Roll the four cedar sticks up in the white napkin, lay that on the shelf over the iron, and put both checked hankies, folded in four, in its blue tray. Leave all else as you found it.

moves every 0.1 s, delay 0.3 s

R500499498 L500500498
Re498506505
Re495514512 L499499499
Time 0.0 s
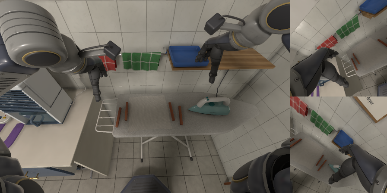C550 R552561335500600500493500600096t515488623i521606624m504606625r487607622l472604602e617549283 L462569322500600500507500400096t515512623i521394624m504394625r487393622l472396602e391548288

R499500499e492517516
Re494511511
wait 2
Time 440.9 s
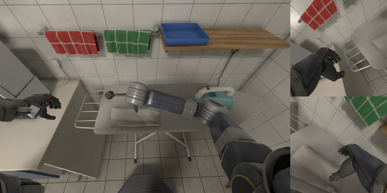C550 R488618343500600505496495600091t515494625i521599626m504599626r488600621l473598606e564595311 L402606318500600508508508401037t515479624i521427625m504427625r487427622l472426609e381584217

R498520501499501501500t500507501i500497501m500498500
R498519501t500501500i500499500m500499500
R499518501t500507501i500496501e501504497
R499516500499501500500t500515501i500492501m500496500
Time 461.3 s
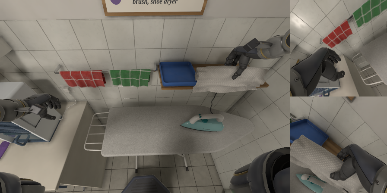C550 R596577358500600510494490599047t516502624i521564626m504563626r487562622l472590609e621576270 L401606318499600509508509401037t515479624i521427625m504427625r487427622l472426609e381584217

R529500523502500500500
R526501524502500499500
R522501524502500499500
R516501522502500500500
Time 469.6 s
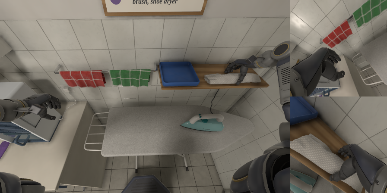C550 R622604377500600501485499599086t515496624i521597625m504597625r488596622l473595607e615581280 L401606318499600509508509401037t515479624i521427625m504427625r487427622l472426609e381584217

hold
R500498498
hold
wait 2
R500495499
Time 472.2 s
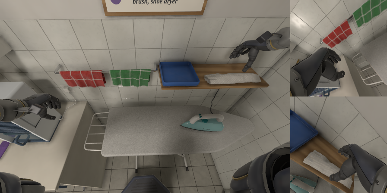C550 R612578372500600507489493599086t515496624i521598625m504597625r488598622l473595607e618572279 L401606318499600509508509401037t515479624i521427625m504427625r487427622l472426609e381584218

hold
R487499497501500500500t500509500i500492500m500491500r500492500l500491502e500501500 L505494504501501500500
R474499497502500501500t500513500i500488500m500488500r500488500l500487502e500504498 L511488510
R469500498502500501500t500512500i500489500m500488500r500488500l499487501 L513487513501501500500
R468500498502500500500t500512500i500489500m500488500r500488500l499492499 L513488514502502500500
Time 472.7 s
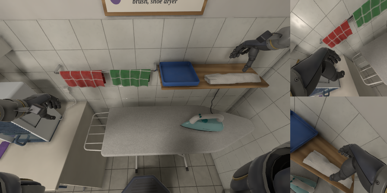C550 R612578373500600507489493599086t515496624i521598625m504597625r488598622l473595607e618572279 L401606318499600509508509401037t515479624i521427625m504427625r487427622l472426609e380584217

R468499498502499500500t500511500i500489500m500488500r500488500l500498499 L514488515
R467499498502499500500t500511500i500488500m500490500r500489500l500496500 L514488515502501500500
R466500499502499500500t500502500i500498500m500499500r500495500l500498500 L515489515502502500500
R466500499503500501500t499500500i500497500m500498500r500497500l500497500e496503506 L516490516502502500500
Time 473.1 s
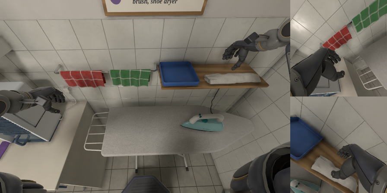C550 R600578372499599510489490599058t515511624i521584626m504583625r488583622l472579609e618574279 L407601324499599511505511401037t515479624i521427625m504427625r487427622l472426609e377581226

R465499499503500501500t499500500i500498500m500499500e496500507 L516490517
R465499499t500507499i500494499m500497499 L517491517502501500500
R464500500502499500500t500502500i500498500m500499500 L517492518502502500500
R463500501503499500500t501506499i500497499m500498500 L518492519502502500500e501490528
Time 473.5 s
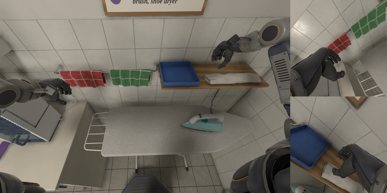C550 R585578372499599514488486598042t515518624i521575626m504575625r488574622l472576609e616576282 L414596332499599513503513401037t515479624i521427625m504427625r487427622l472426609e375578237

R460500502t500499500i500501500m500500501 L519493521502502500500e502489529
R458500502502499501500 L520493522502502500500
R455501504 L523493524502502500500
R452503506502499500500e481494525 L524493525502502500500
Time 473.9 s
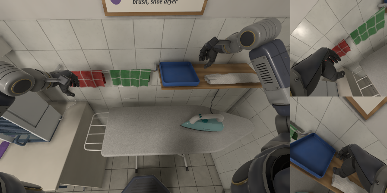C550 R568579373498598517487483598035t515522624i521571625m504572625r488573622l472575609e613577287 L421592341500599515500515401037t515479624i521427625m504427625r487427622l472426609e375574249

R451504507502499500500i500501500e479493525 L525494526502502500500
R452504507502499501500e477495524 L525495527503502500500
R454505508502499501500 L523495527503502500500
R457505508502499500500 L522495525502502499500
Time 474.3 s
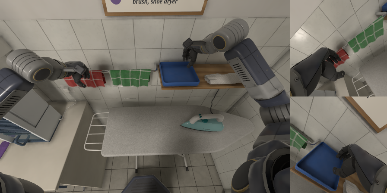C550 R548579375498598520486480597036t515521624i521572625m504573626r488573622l472575609e606575296 L431589352500598517497517402037t515479624i521427625m504427625r487427622l472426609e378570264

R463505507502499500500 L520496522502502500500
R469505507502499501500 L516498520503502500500e512495519
R473506506 L513499518502502500500e510496515
R477506505501500500500 L512500516501502500500
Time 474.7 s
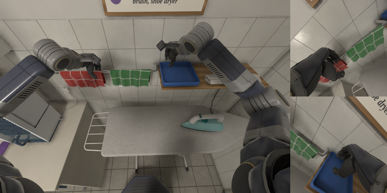C550 R527582379497597522485478596036t515521624i521572625m504573626r488573622l472575609e594573306 L442588365501598520494520402037t515479624i521427625m504427625r487427622l472426609e384568277

R479506505501500500500 L511502515
R480507505e486499507 L510504514502500500500
R482508505501500500500 L509504514502501500500
R484508505 L509504513
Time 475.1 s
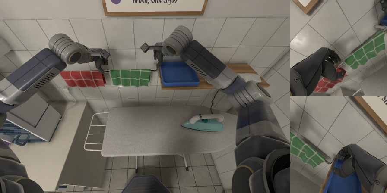C550 R514585382496597524484476596036t515521624i521572625m504573626r488573622l472575609e586573312 L448587374502597522491522403037t515479624i521427625m504427625r487427622l472426609e389566285

R485509505 L508505512501501500500
R488509505 L506507511
R491510504501500501500 L504508509502501500500
R494509503 L503508507
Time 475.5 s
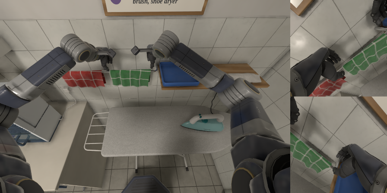C550 R506588385496597525484475595036t515521624i521572625m504573626r488573622l472575609e579573315 L452589381502597524490524403037t515479624i521427625m504427625r487427622l472426609e393567290

R498505501501500500500 L502505503
hold
hold
hold
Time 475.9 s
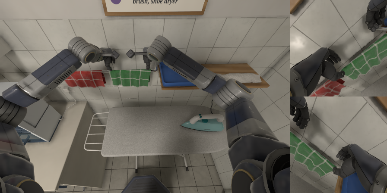C550 R501593388496597525484474595036t515521624i521572625m504573626r488573622l472575609e575575315 L454593386502597525489525404037t515479624i521427625m504427625r487427622l472426609e396569292

hold
hold
R501500500 L500499499
R502500500
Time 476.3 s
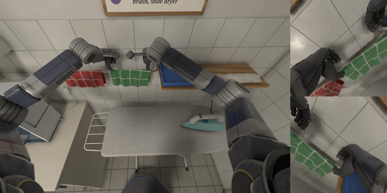C550 R501593388496597526484474595036t515521624i521572625m504573626r488573622l472575609e575575315 L454594386502597526489526404037t515479624i521427625m504427625r487427622l472426609e396569292

hold
hold
hold
R500504499 L501503501497500500500
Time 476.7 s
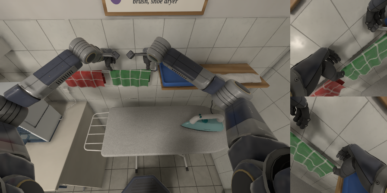C550 R502594388496597526484474595036t515521624i521572625m504573626r488573622l472575609e575576315 L454594386502597526489526404037t515479624i521427625m504427625r487427622l472426609e396569292

R499509500 L501508502494499500500
R499511501500501500500 L501510503494498501500
R499510501 L501510503494498501500e508495508
R500509500500501500500e499501500 L501509501493499501500
R500508500 L501507500494499501500
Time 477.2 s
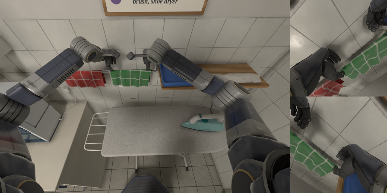C550 R501596389496597526484474595036t515521624i521572625m504573626r488573622l472575609e575577315 L454595387502598521490521403037t515479624i521427625m504427625r487427622l472426609e397569293

R501506499 L500507499496499500500
R500507498 L500507499497499500500
R500506499 L501507499
R500506499 L501507500499499500500
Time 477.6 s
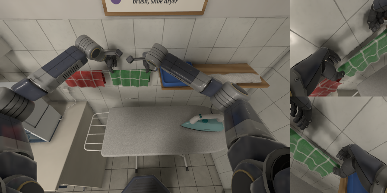C550 R501600389497597526486474595036t515521624i521572625m504573626r488573622l472575609e575578315 L454600388500599511491511401037t515479624i521427625m504427625r487427622l472426609e401567296

R501506499 L500506500498499500500
R501506499 L500505499
R501505499 L501505499499500500500
R500504499 L501504499499499500500
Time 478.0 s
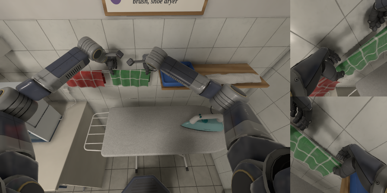C550 R501603389496597526485474595036t515521624i521572625m504573626r488573622l472575609e575580314 L454603388500600508493508401037t515479624i521427625m504427625r487427622l472426609e402568297

R500502498
hold
L500499498
R501499499
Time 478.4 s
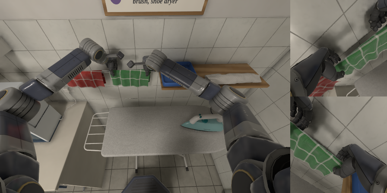C550 R501606390496597526486474596036t515521624i521572625m504573626r488573622l472575609e575581314 L454606388500600506494506400037t515479624i521427625m504427625r487427622l472426609e403569298

Rt500503500i500497500m500495499r500495500l500496500 Lt500496500i500503500m500504500r500505500l500504500
Rt500504500i500496500m500494499l500495500 Lt500495500i500504500m500505500r500506500l500505500
Ri500496500r500495500l500495500 Lt500495500m500505500r500506500l501505500
Rt500503500i500496500m500496500r500495500l500495500 Lt500496500i500504500m500505500r500506500l501506500
Rt500503500i500496500m500496500r500495500l500495500 Lt500496500i500504500m500505500r500506500l500505500
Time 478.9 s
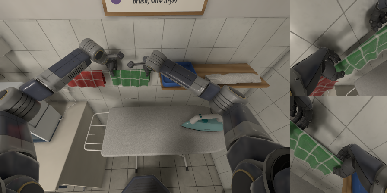C550 R501606390496597526485474595035t515522624i521572625m504572626r488571622l472574609e575582314 L454606388500600506494506400035t515478624i521428625m504428625r487428622l472426609e403569298

Rt500503500i500496500m500496500r500495500l500495500 Lt500496500i500504500m500505500r500506500l500505500
Rt500503500i500496500m500496500r500494500l500495500 Lt500496500i500504500m500505500r500506499l500505500
Rt500503500i500495500m500496500r500494500l500495500 Lt500496500i500504500m500505500r500506499l500506500
Rt500503500i500495500m500495500r500494500l500495500 Lt500496500i500504500m500506500r501507499l500506500
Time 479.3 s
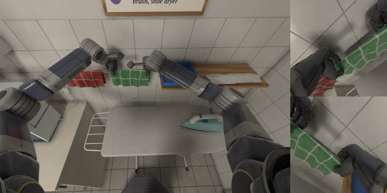C550 R501606390496597526486474595025t515526624i521566625m504565625r488564622l472567609e575582314 L454606388500600506494506400023t515472624i521433625m504435625r487436622l473434609e403569298

Rt500504500i500494500m500495500r500493499l500495500 Lt500495500i500504500m500506499l500506500
Ri500493500m500495500r500492499l500495500 Lt500494500i500504500m500507499r501507499l500506500
Rt500504500i500492499m500494499r500497499l500495500 Lt500495499i500505500m500507499r500502499l500506500
Rt500505500i499491499m500493499l501495500 Lt500497499i500506500m500502499l500506500
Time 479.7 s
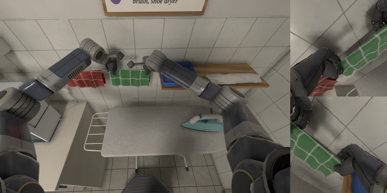C550 R501606390496597526485474595018t515529624i521563626m504561625r487560623l472561609e575581313 L454606388500600506494506400015t515469625i521438625m504440626r487441622l472441609e403569297

Rt500506500i499495499m500493499l501495500 L501499496499500500500i500507499
Rt500506498i499492497m500496498r501496498l500497500 Li500509499
Rt501512497i499488496m500493497l500497500 L500499496t500492498i500506498m501505498l501498499
Rt501516496i499485496m501492497 Lt500488497i500508497m501506498r501503499
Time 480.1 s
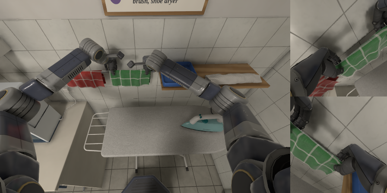C550 R501606390496597526485474595015t515530625i522561627m504559627r487559623l472554609e575581313 L454606388500600506494506400014t515469625i521440626m503441627r487441623l472448610e403569297

Rt501516496m501492497 Lt501483495i499510496m500507497
hold
hold
hold
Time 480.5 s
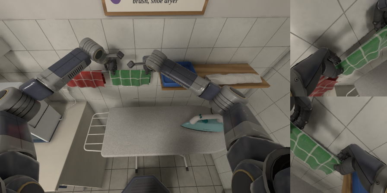C550 R501606389497597526485474595014t515531625i521561627m503558627r487559622l472551609e575581313 L454606388501600505494505400013t515469625i522440627m504441626r487442622l473449609e403569297

Lm501507498
hold
hold
hold
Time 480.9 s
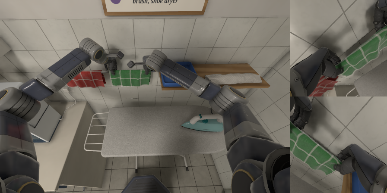C550 R501606389497597526485474595014t515531625i521561628m504558627r487559622l472550609e575581313 L454606388501600505494505400012t515468625i521440626m503442626r488441622l473448609e403569297

hold
hold
hold
hold
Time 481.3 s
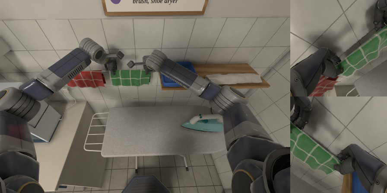C550 R501606389497597526485474595014t515531625i521561628m504558627r487559622l472550609e575581313 L454606388501600505494505400012t515468625i521440627m504442627r488441622l473448609e403569297

hold
hold
hold
hold
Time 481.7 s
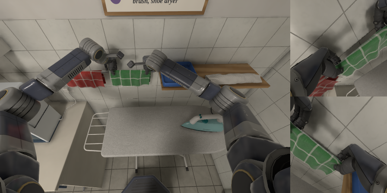C550 R501606389497597526485474595014t515531625i521561628m504558627r487559622l472550609e575581313 L454606388501600505494505400012t515468625i521440627m504442627r488441622l473448609e403569297

hold
hold
L501497496
R500498496 L501496497
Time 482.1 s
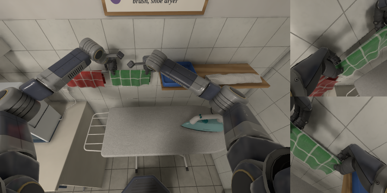C550 R501606389497597526485474595014t515531625i521561628m504558627r487559622l472550609e575581313 L454606388501600505494505400012t515468625i521440627m504442627r488441622l473448609e403569297

hold
R500497497l500499500 L501495497
R500496497 L501494497
R500495496 L501493497
R500494496t501517495 L501492497
Rm500492497 L501491497
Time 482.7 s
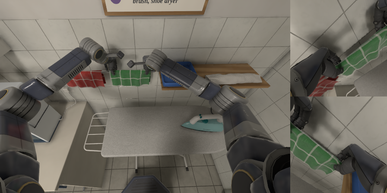C550 R501606390497597525485474596014t515531625i521560628m504558627r487558622l472550609e575581313 L454606388500600504494504400012t515468625i521440626m504442627r488441622l473448609e403569297

R500493496
R500492496 L501492497
R500491496i500486496l500499500 L501493496
R500491496 L500494496
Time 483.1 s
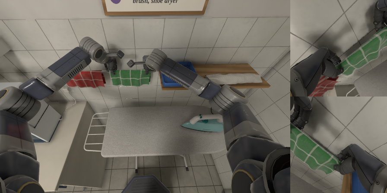C550 R501605389497597525485475596014t515530625i521560627m504558627r487557622l472549609e575581313 L454605388500600504494504400013t516469625i521440626m504442627r488442622l473448609e403568297

R500491496i499485495
R499492497t500518495m501491496 L500502497t500494499i500503499m500503499l500499500
R499496498 L500502498t500496499i500503499
Rt500507498i499493497m500497498 Lt500495499i500504499
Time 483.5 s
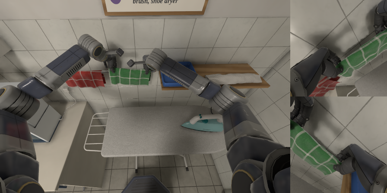C550 R501605390497597525486475596015t516530626i522561628m503558628r487557622l472549609e575581313 L454602388501600506494506400003t516463624i521445625m504445626r488444621l473448609e403567297

R500502500t500506498i500495498m500497498 L500502500t500493497i500505498m500504498
R501501500t501507498i500494499m500496499 L500501499t500492497i500506498
R501500499t501509497i500494498 L500500499
R501499499t501510497i499494498 L500499498
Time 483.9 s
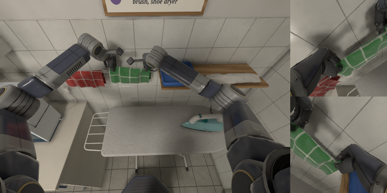C550 R501602390496596526485473595000t515538624i521552625m504553625r488555621l473548609e574580315 L454602389500600506494506400000t516460623i521445625m504445626r488444621l473447609e403567299

Ri499493497m500497498 L500498498m501503499
R500498499t501510497 L500498499
L500497499
R501497499m501498499
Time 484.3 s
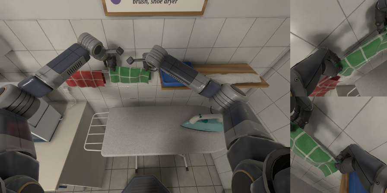C550 R501601390496597526485474595000t515538623i521552626m504552625r488555621l473548609e574579315 L454601389500600505494505400000t516460623i521446625m504446625r488444621l473447609e403567299

R501497499 L501497498
R501497499 L501497498
R500497498 L501497498
R500497498 L500497499
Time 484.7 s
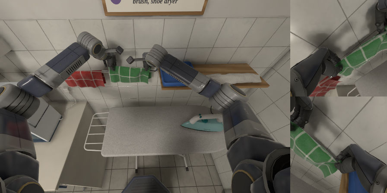C550 R501601390497597526485474596000t515539624i521552626m504551624r488555621l473548609e574579315 L454601389500600505494505400000t516460623i521445625m504447625r488444621l473447609e403567299

R500496498 L500496499
R500495499 L500496498
R500495499 L501496498
R501496498e499495502 L501496499
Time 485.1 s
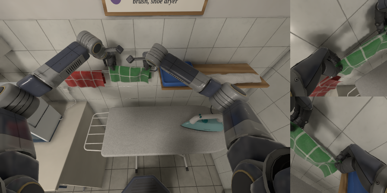C550 R501600390496597526486474595000t515539624i521552626m504551624r488555621l473548609e574579315 L454600389500600505494505400000t516460623i521445625m504447625r488444621l473447609e403566299

L501497499
L500498498
hold
R500499499
